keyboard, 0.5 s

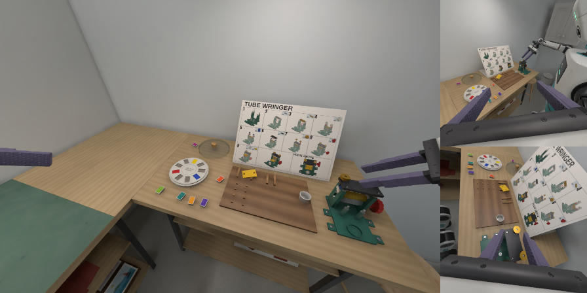R 428 318 296, -39 79 47, 61 -16 78, 52. L -277 148 134, 86 38 35, 45 -25 -85, 128. Base. Camera 490, 0 58 81, 100 0 0

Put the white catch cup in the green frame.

R> a93 f52 w22 k9 e17 l1
